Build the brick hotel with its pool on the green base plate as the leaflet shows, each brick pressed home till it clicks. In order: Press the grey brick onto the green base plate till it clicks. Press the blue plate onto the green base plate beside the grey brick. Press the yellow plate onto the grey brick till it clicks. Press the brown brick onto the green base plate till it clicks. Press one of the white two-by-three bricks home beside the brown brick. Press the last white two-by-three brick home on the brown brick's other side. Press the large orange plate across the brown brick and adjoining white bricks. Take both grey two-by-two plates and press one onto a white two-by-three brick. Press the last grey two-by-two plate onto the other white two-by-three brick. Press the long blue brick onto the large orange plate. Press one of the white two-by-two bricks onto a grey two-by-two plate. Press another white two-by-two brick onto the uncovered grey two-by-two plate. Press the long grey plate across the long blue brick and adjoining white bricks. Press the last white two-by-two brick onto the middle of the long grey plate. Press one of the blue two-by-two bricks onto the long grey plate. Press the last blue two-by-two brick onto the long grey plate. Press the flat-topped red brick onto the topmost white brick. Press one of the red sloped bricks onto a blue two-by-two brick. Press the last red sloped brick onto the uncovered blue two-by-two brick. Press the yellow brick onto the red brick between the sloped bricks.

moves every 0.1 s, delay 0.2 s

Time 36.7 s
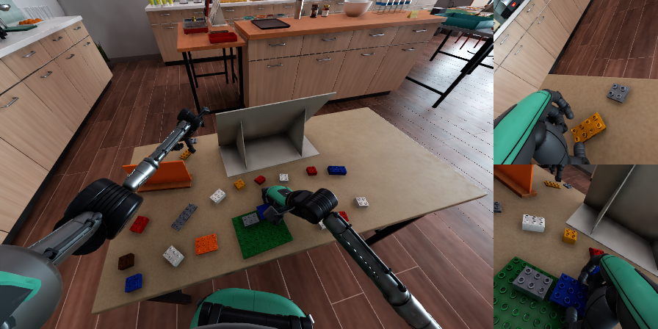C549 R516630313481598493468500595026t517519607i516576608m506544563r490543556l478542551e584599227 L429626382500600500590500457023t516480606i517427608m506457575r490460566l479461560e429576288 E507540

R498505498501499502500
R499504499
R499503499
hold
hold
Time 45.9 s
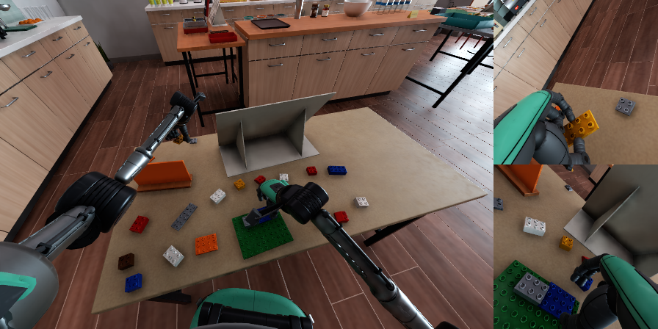C549 R515620312500600500466500594050t515515625i524580626m506580626r490540566l479539559e580600232 L429610383501600501590500457016t518475606i518432607m506455563r490457556l478458551e426572290 E507540

Rt500499500i500499500m500499500r500500501l500500501 L528473465500512499500
Rt500505500i500499500m500499500r500500499l500500499 L532482461500514499500
Rt500501500i500498500m500498500r500500499l500500499 L534491458499515499500e487513483
Rt500502500i500498500m500498500 L535495457499516499500
Rt500506499i500496499m500496499r500501499l500500499 L538499459500516498500
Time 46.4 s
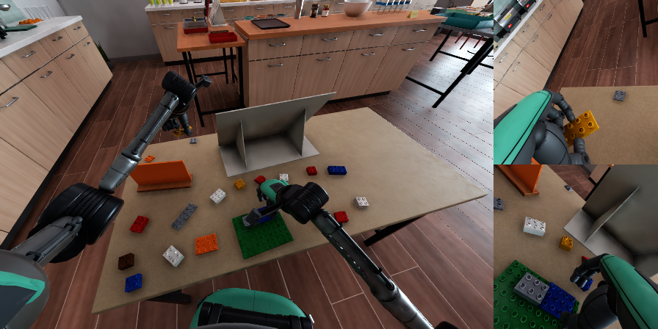C549 R515620312500600500466500594046t515516624i524577625m506577625r490540566l479539560e580600232 L440593369501600502581500442016t518475606i518432607m506455563r490457556l478458551e420576285 E507540

Rt499500500i500499500m500499500r500500501l500500501 L540500462500517498500
Rt500499500m500501500 L544500466500517498500
Rm500502501 L547500472500518499500
Ri500501500m500501500 L551501479500518499500
L553500485500518498500e518503506
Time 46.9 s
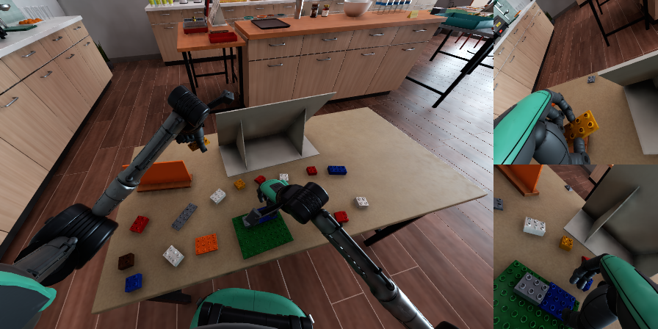C549 R515620312500600500466500594039t515520624i524574625m506574625r490540566l478539560e580600232 L461591349504600503561500421016t518475606i518432607m506455563r490457556l478458551e418583277 E507540

L554499493500518498500e521500510
L554499499500517498500e525498512
L554500505500516498500
L554500509501516498500
L553500512501516498500
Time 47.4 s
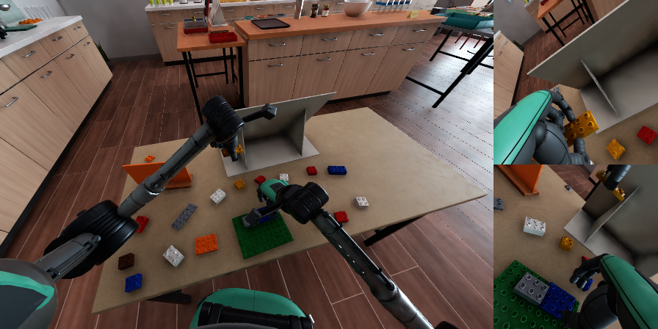C549 R515620312500600500466500594042t515518624i524575625m506575625r490540566l478539560e580600232 L488591343506600502533499406016t518475606i518432607m506455563r490457556l478458551e428584281 E507540

L553500513501515498500t499495498e526487515
L553504513500515497500e519478520
L549510513500514497500e515478518
L534522509501510498500e511491507
L519533505501506499500e505504497
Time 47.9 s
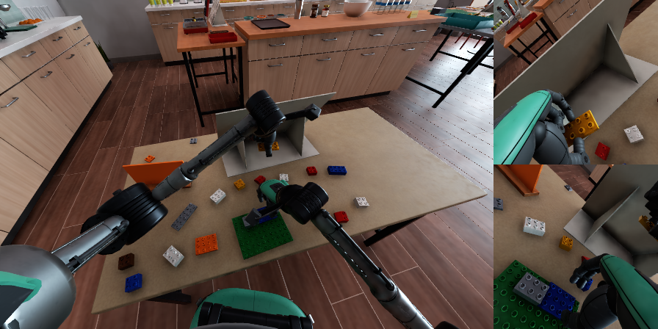C549 R515620312500600500466500594042t515518624i524575625m506575625r490540566l478539560e580600232 L516592349509600500505499400016t517475606i518432607m506455563r490457556l478458551e442578289 E507540

L507533502
L502524501
L500513500
L499505500500500499500
hold
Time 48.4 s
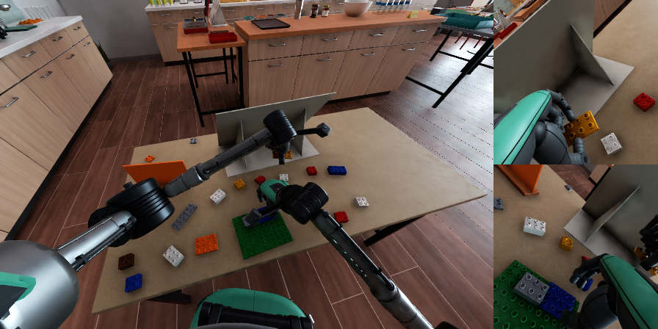C549 R515620312500600500466500594042t515518624i524575625m506575625r490540566l478539560e580600232 L526606352510600499495500400016t517474606i518432607m506455563r490457556l478458551e446578289 E507540

hold
hold
B496499508
B489498522
B481496539
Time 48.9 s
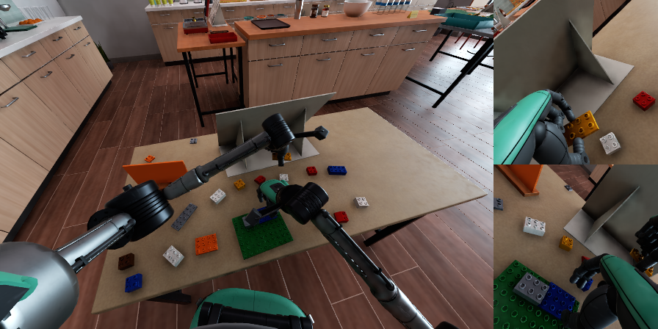C549 R515620312500600500466500594042t515518624i524575625m506575625r490540566l478539560e580600232 L526607352511599499495500400016t517474606i518432607m506455563r490457556l478458551e445578289 E507540

B474494553
B468492564
B466491569
B466491570
B468492565
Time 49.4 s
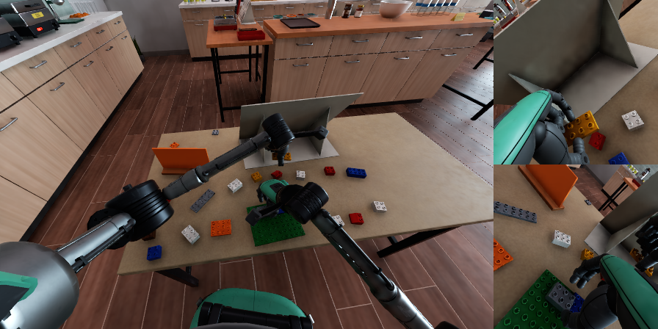C549 R515620312500600500466500594042t515518624i524575625m506575625r490540566l478539560e579600232 L526607352511599499495500400016t517474606i518432607m506455563r490457556l478458551e444578286 E507540

B472493556
B479495542
B487497526
hold
hold
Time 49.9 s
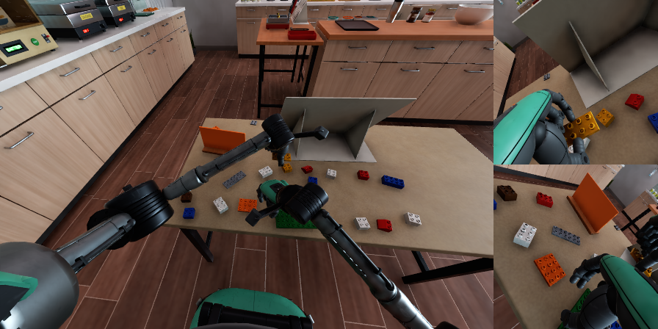C549 R515620313500600501466499594042t515518624i524575625m506575625r490540566l478539560e580600232 L526606352511599499495500400016t517474606i518432607m506455563r490457556l478458551e445578290 E507540

hold
hold
hold
R517494503
R535489507
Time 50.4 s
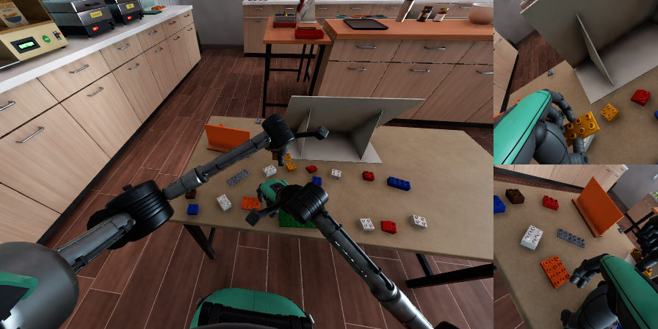C549 R515620312500600500466500594042t515518624i524575625m506575625r490540566l478539560e580600231 L526607352511599499495500400016t517474606i518432607m506455563r490457556l478458551e445578289 E507540

R547486510
R550485510
R551484510
R551483510
R552483511
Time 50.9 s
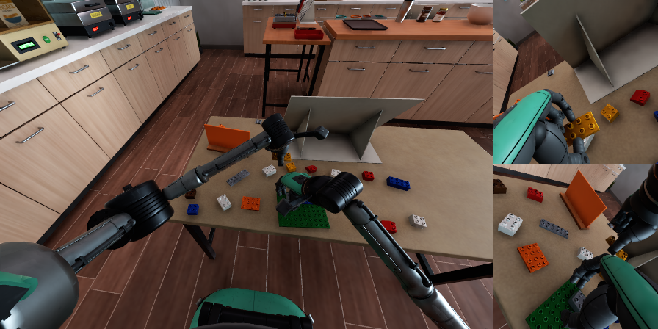C549 R532615316500600501466499594042t515518624i524575625m506575625r490540566l478539560e590595230 L526607352511599499495500400016t517474606i518432607m506455563r490457556l478458551e445578289 E507540

R552484511 L501501498
R552484511 L505505490
R552484511 L511511480
R552484511 L516516470
R552484510e513487499 L519518464
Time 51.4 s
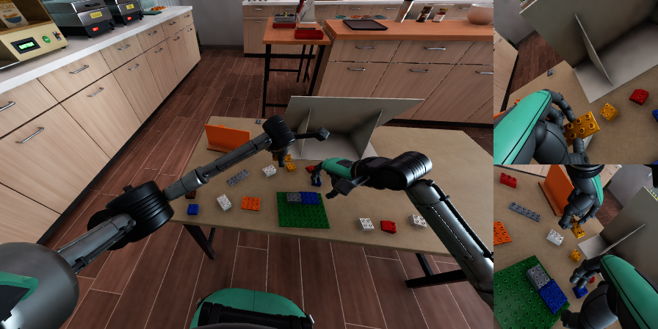C549 R562606322500600500466500594042t515518624i524575625m506575625r490540566l478539560e605585227 L528608349511599499495500400016t517474606i518432607m506455563r490457556l478458551e446580287 E507540

R551484510500501500500 L520520461
R549485510 L520520463500501500500
R542486509 L518518467
R533489507 L514516473
R519494504 L509513482
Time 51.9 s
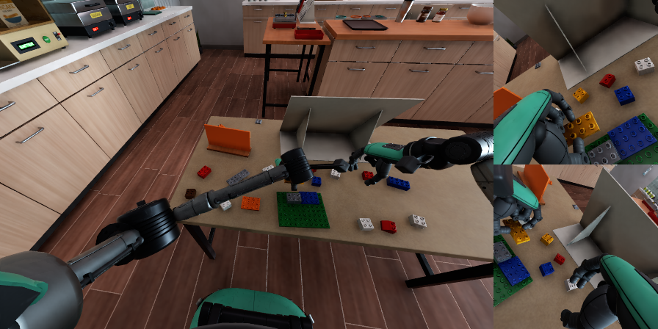C549 R586598327499600500466500594042t515518624i524575625m506575625r490540566l478539560e610579227 L537617333511599499494500400016t517474606i518432607m506455563r490457556l478458551e450585282 E507540

L504511491e501502498
L501507497
hold
hold
hold
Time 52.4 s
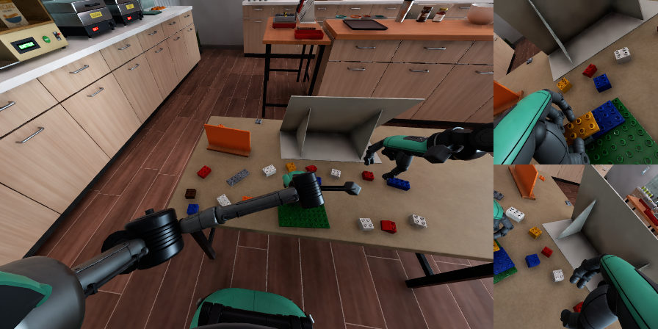C549 R595595329499600500466500594042t515518624i524575625m506575625r490540566l478539560e612576228 L541624325510599499494500400016t517474606i518432607m506455563r490457556l478458551e452588279 E507540

L497504501499499498500
L495509502499498496500t501495499i501507497
L494510502499498495500
L496508502499498496500
L497506501499499498500
L499504501
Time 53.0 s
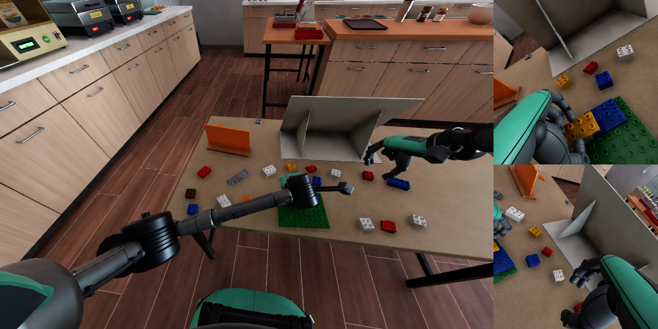C549 R595595329500600500466500594042t515518624i524575625m506575625r490540566l478539560e612576228 L540627325515599498496499400016t517475607i518433607m506455563r490457556l478458551e449589277 E507540

hold
L500502500
hold
hold
L500499500
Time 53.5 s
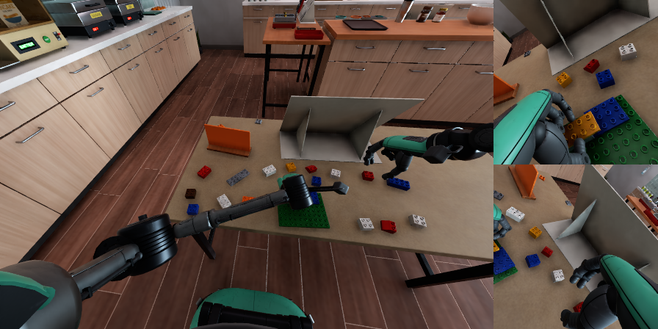C549 R595595329500600500466500594042t515518624i524575625m506575625r490540566l478539560e612576229 L539628326517599498497498400016t518475607i518433607m506455563r490457556l478458551e448590277 E507540

L500497500499500500500
L500497501496502499500
L500498502493503499500
L499501502494503500500
L500503501
hold
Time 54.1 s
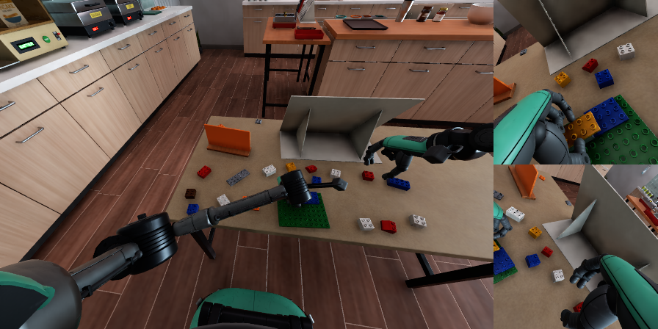C549 R595595329499600500466500594042t515518624i524575625m506575625r490540566l478539560e612576228 L539628326518598492494493400016t518475607i518433607m506455563r490457556l478458551e448589277 E507540

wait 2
Lt500497498i500503499
L500499500t500500501i500501500
Lt500501500i500499500
Lt500502500i500498500
Lt500503500i500497500
L500498500t500502500m500500501r500500501l500500501
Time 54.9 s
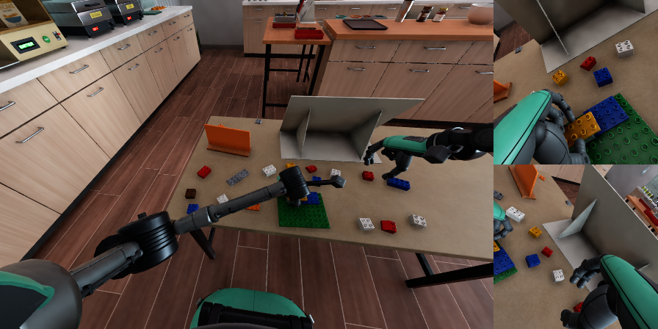C549 R595595329500600500466500594042t515518624i524575625m506575625r490540566l478539560e612576228 L539628326517598489493491401017t518476608i518433607m506455563r490457556l478458551e448589278 E507540

L500494500t499500499m500501505r500502504l500502504
L499491499t500495499i500502501m500502511r500503510l501503509
L499493499502500503500t500494499i500504501m500501510
L498497499504500507500i500504501
L498499498506500509500t500497500i500505500
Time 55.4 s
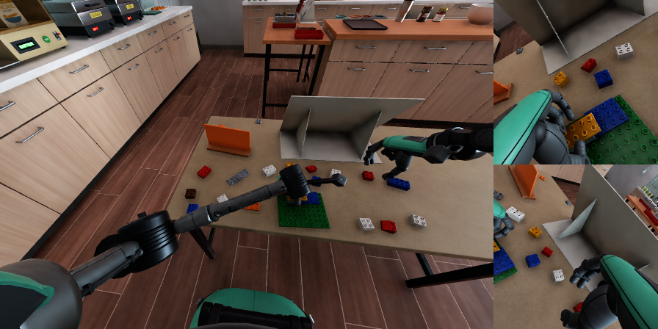C549 R595595329499600500466500594042t515518624i524575625m506575625r490540566l478539560e612576228 L539626326517598490493491401018t517477607i518431607m506456568r490459560l478460555e448589278 E507540

L498499498506500510500i501505500
L498499497505501509500t500498500i501505500
L498499498504501506500t500498500i501505500
L499500499502500503500t500497500i500505500
Lt500496500i500505500
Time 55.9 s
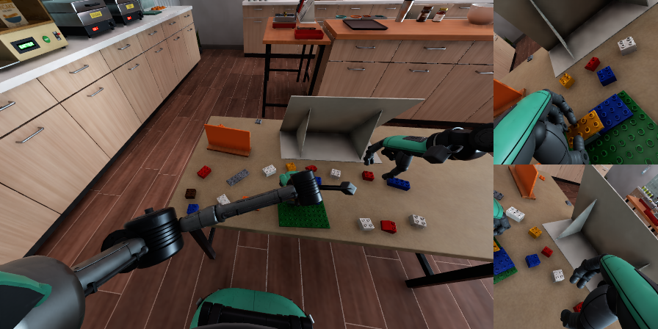C549 R595595329500600500466500594042t515518624i524575625m506575625r490540566l478539560e612576228 L537625325503600498493498400009t518471607i518438608m506456574r490460566l479461560e452587279 E507540

Lt500496500i500505500
Lt500496500i501505500
Lt500497499i501505499
Lt500497499
L500500500501500500500t500497500
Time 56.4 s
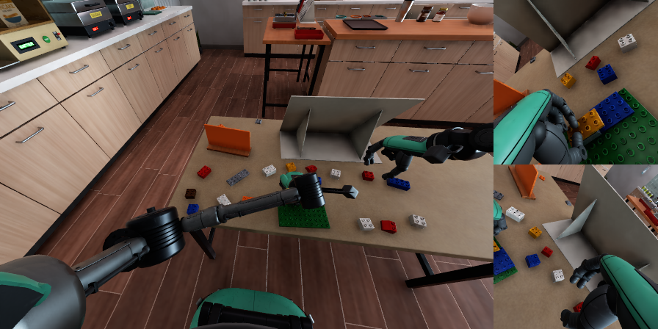C549 R595595329499600500466500594042t515518624i524575625m506575625r490540566l478539560e612576228 L537625325500600500493500400000t518465607i519446608m506456574r490460566l479461560e452587279 E507540

L500501500503500500500t500497500i500501500
L500503499504500500500t500497500
L500508499t500496500e497500500
L499511500501500501500t500495500
L498514500t501500500
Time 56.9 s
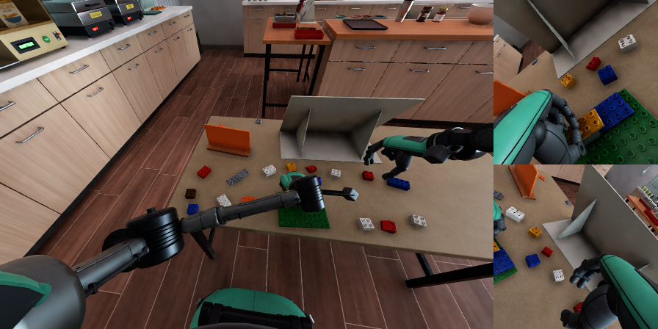C549 R595595329499600500466500594042t515518624i524575625m506575625r490540566l478539560e612576228 L537626325500600504493504400000t517461606i519448608m506456574r490460566l479461560e452587279 E507540

L498516501499500502500t501499499i500503499m500500499r500500499l500500499
L497515501t501497498i501505498m500500497r500500497l501500497
L497513500t501495499m500500498r500500498l501500498
L498505500498500501500t501498500i500501500
L499496500498500500500t500503502i498495502m500500501r500500501l500500501
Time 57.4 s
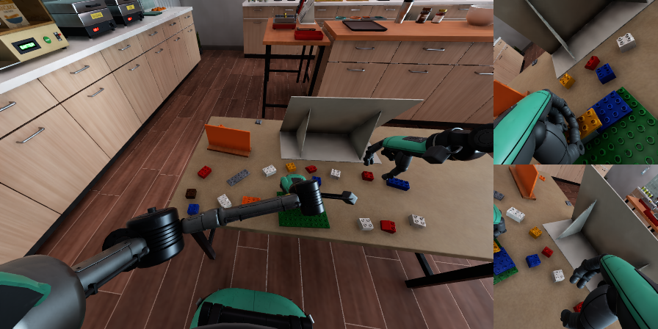C549 R595595329500600500466499594042t515518624i524575625m506575625r490540566l478539560e613577229 L538628326500600505493505400000t517460604i520449606m506456573r490460565l479461559e453587280 E507540

L499483501497499500500t500507503i498490502m500500502r500500502l500500502
L499471500t500507503
L500469500499500500500t500505501i499494501l500500501
L500476499r500500501e501492507
L500486500
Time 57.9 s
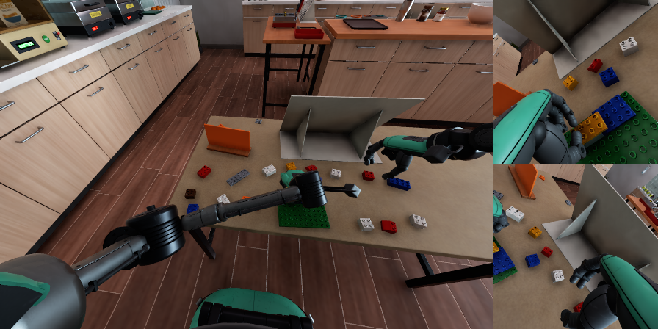C549 R595595328499600500466500594042t515518624i524575625m506575625r490540566l478539560e612576228 L537621325500600501494501400002t518466607i518441607m506456574r490460565l479461559e453586280 E507540

hold
L500499500
hold
hold
hold
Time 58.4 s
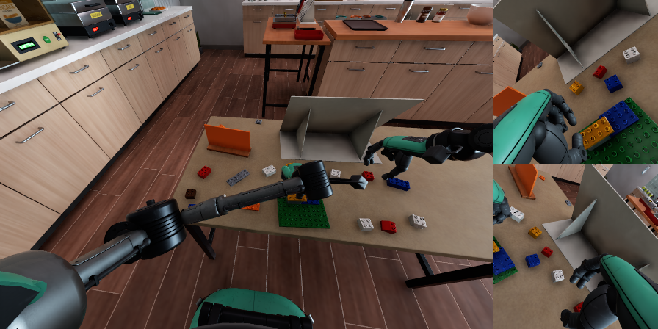C549 R595595329499600500466500594042t515518624i524575625m506575625r490540566l478539560e612576228 L537615325500600501494501400005t518468607i518439608m506456574r490460566l479461560e453584282 E507540

Lt500501501i500498502m500500501
Lt500508509i498490511m499499510
Lt500521517i500474517m498488533
Lt500536515i504463513m498459547
Lt499533508i507468504m499446539
Lt499523501i506484500m502452518
Lt498511499i503494500m502473503
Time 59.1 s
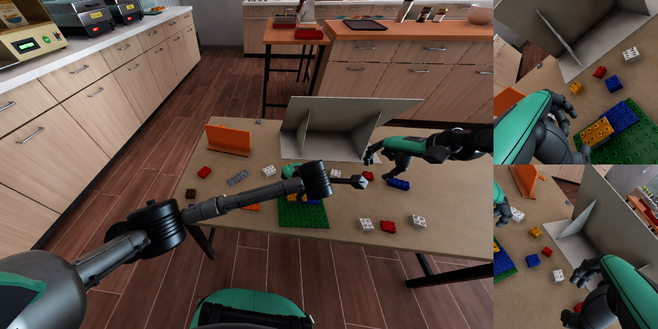C549 R595595329499600500466500594042t515518624i524575625m506575625r490540566l478539560e612576228 L537615325500600501493501400044t518488623i518413625m504445608r490460566l479461560e453584283 E507540

Lt498505499i501498500m502488499
hold
L492500500t499495501i500504501m500506500
L476501502t500489501i500511501m500512500
L461503503499499500500t500487501i500513501m500512500
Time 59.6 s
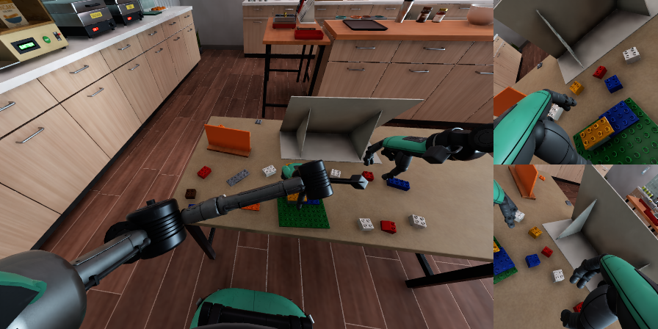C549 R595595329499600500466500594042t515518624i524575625m506575625r490540566l478539560e612576228 L537615325500600501493501400096t515512623i524395625m506395625r490460566l479461560e453584283 E507540

L451504503t500488500i500511500m500512500
L448503504500499500500t500488500i500510500m500512500e451501493
L448503504500498500500t500488500i500510500m500512500e451498492
L448504503t500487500i500510500m500512500e452496489
L448504503i500510500m500505500e452493486
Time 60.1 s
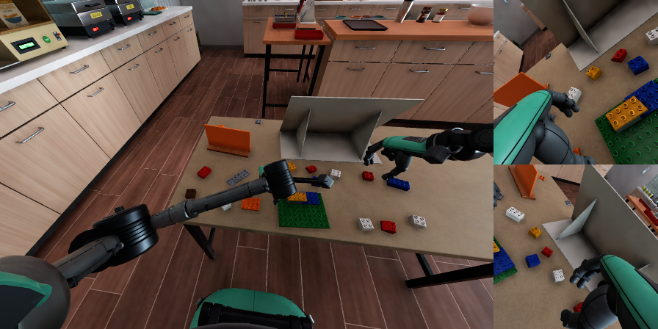C549 R595595329499600500466500594042t515518624i524575625m506575625r490540566l478539560e612576228 L518616327500600501494501400068t515495624i523411626m506412625r490460566l479461560e435586280 E507540

L447503504499499500500t500497500i500504500m500505500
L447503504500498500500t500498500i500504500
L448504504i500502499m500503499
L448504504500499501500t499500500m500501500
L448503504499499500500t500498500i500502500m500501500e459474480
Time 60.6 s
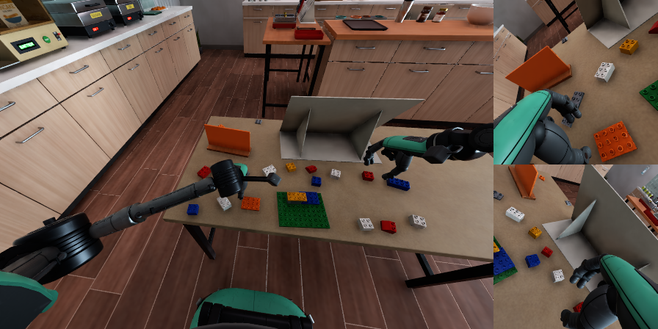C549 R595595329499600500466500594042t515518624i524575625m506575625r490540566l478539560e612576228 L490618328500600500497500400045t515483624i523423626m506424625r490460566l479461560e410582272 E507540

L448503503499498500500t500499500i501500500e460470480
L448503503
L449504503500499500500i500499500
L453503504500499500500m500499500
L460502503
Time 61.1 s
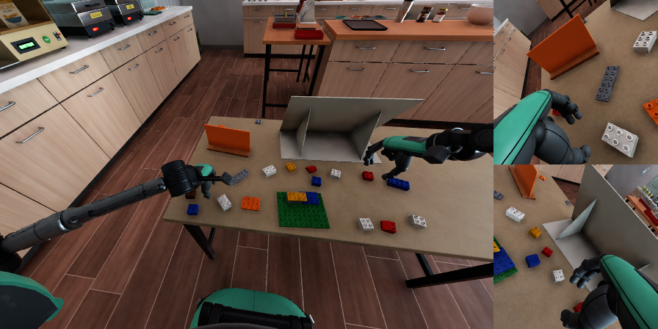C549 R595595329499600500466500594042t515518624i524575625m506575625r490540566l478539560e612576228 L463620330500600500499500400041t515482624i524425625m506425625r490460566l479461560e389569261 E507540

L472502502500499500500
L487501501
hold
L500499500
hold
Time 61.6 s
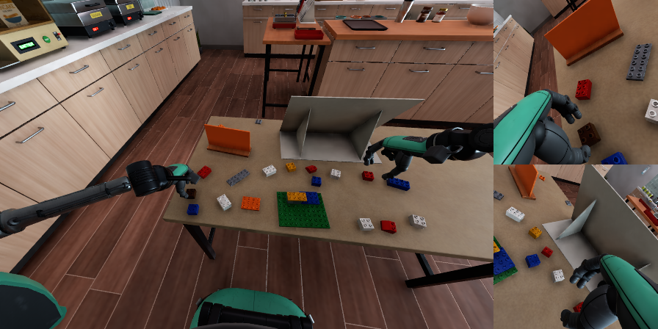C549 R595595329499600500466500594042t515518624i524575625m506575625r490540566l478539560e612576228 L445621331500600500501500400042t515482624i524425625m506424625r490460566l479461560e379556254 E507540

L500504500
L500514501
L500520501500499500500t500495500i500505500m500505500
L500519501
L500513500t500495500i500505500m500505500
L500506499t500496500i500505500m500505500
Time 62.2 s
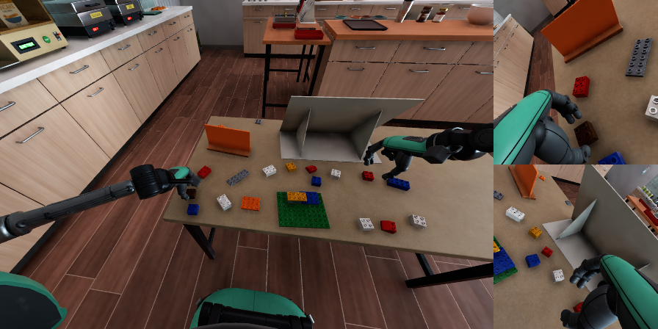C549 R595595329500600500466500594042t515518624i524575625m506575625r490540566l478539560e612576228 L445626332500600500501500400040t515481624i524426625m506425625r490460566l479461560e380559254 E507540

Lt500496500i500505500m500505500
Lt500496500i500505500m500505500
Lt500494498i500502499m500502499
Lt502478493i499509497m500508496r500499498l500500498
Lt504465486i498515494m499515493r500500497
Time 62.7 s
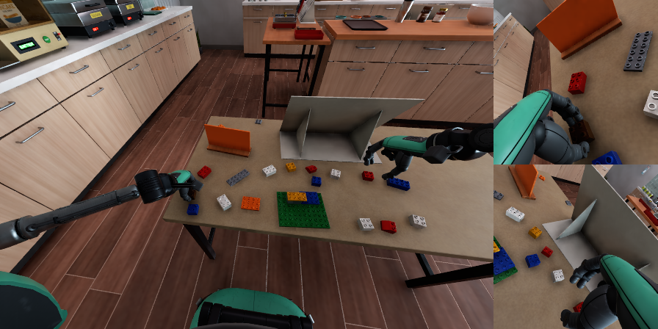C549 R595595329500600500466500594042t515518624i524575625m506575625r490540566l478539560e612576228 L445629332500600500501500400029t515476625i524433626m506432626r490460566l479461560e381560254 E507540

Lt504462484i497519494m499518492l501500497
Lr500500497
Lt504464485i498520494m500519492r500500497l501499497
Lr500500497
L500499500i498520493r500500497l500500498
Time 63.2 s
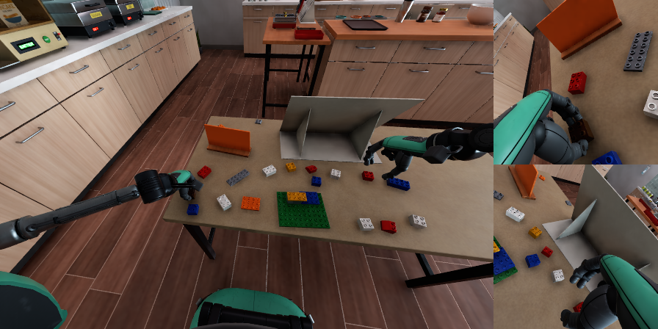C549 R595595329500600500466500594042t515518624i524575625m506575625r490540566l478539560e612576228 L445629332500600500501500400025t515473624i523432625m506432625r490460563l479461557e381560254 E507540

Lm498518492r500500497l500500498
L499499501
hold
Lt505463484r500499498l500499498
L501498499
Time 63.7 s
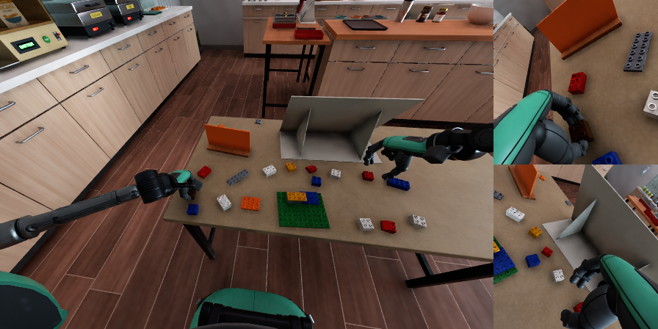C549 R595595329500600500466500594042t515518624i524575625m506575625r490540566l478539560e612576228 L445629332500600500501500400025t514473624i524433625m507433625r490460559l479460553e381560254 E507540

L503488499
L507478498r499499499l500499499
L522476495
L539481490499501501500e515519515
L551487488t506463484r500498499e524530520
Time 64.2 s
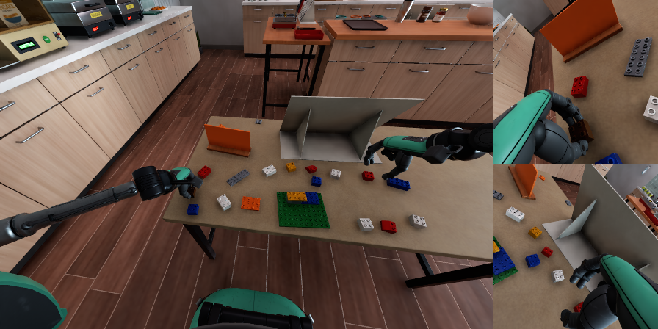C549 R595595329500600500466500594042t515518624i524575625m506575625r490540566l478539560e612576228 L446624331500600501502501400025t514473624i524433625m506433625r490459557l478459551e381559254 E507540

L554490488500501500500e530534521
L554493487e535534521
L553493487501501500500
L553494487
L554496487500502500500
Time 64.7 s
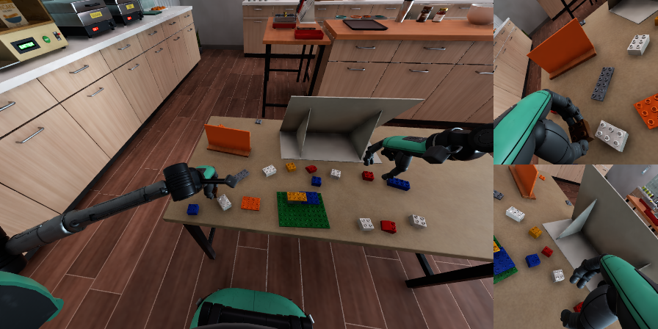C549 R595595329500600500466500594042t515518624i524575625m506575625r490540566l478539560e612576228 L471618326500600500500500400025t515473624i524433625m506433625r490457556l478458551e393573263 E507540

L554497487
L554499487e549516517
L554500487500501500500e549512516
L553501487
L553502487501501500500
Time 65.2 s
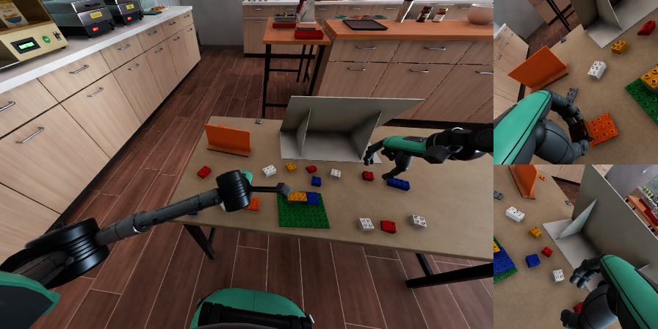C549 R595595329500600500466500594042t515518624i524575625m506575625r490540566l478539560e612576228 L499616319500600500499500400025t515473624i524433625m506433625r490457555l478458551e417586273 E507540

L554503487501501500500
L554504487e550502503
L552504487500501499500e548499502
L546508489e541498498
L538513490e533499495
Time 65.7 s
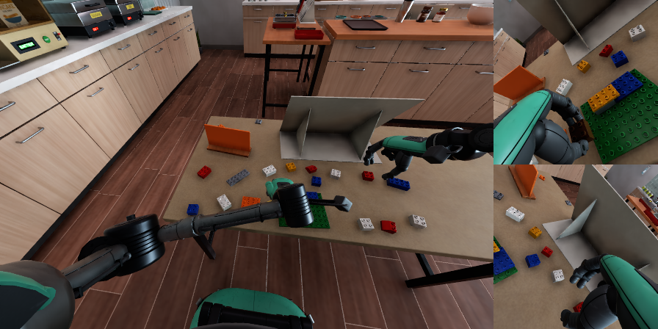C549 R595595329500600500466500594042t515518624i524575625m506575625r490540566l478539560e612576228 L527618313499600501497501400025t515473624i524433625m506433625r490457555l478458551e444590277 E507540

L522515494
L508516498
L500511500500501500500
hold
hold
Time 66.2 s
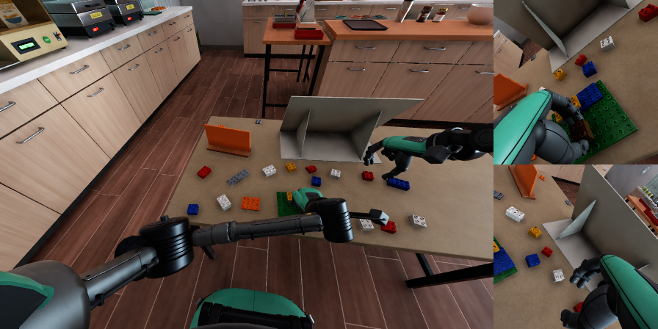C549 R595595329500600500466500594042t515518624i524575625m506575625r490540566l478539560e612576229 L543624309500600501496501400025t515473624i524433625m506433625r490457555l478458551e458590275 E507540

hold
L499503501500499498500
L499506502499499497500
L499506502
L499503501
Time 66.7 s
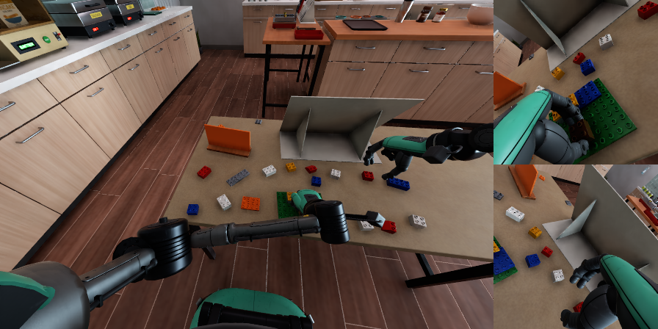C549 R595595329499600500466500594042t515518624i524575625m506575625r490540566l478539560e612576228 L543626309501600501496501400025t515473624i524433625m506433625r490457555l478458551e457590275 E507540

hold
L500501500
hold
hold
hold
hold
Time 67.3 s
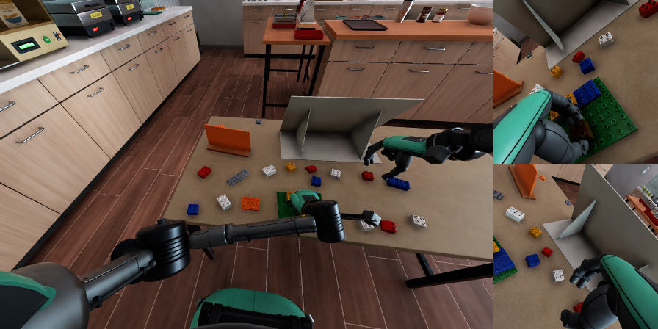C549 R595595329499600500466500594042t515518624i524575625m506575625r490540566l478539560e612576228 L543628310502600500496500400025t515473624i524433625m506433625r490457555l478458551e457591274 E507540

L500503500
L499507500
L499509499
L499510499499500501500
L499508499
Lt505463484m499517493
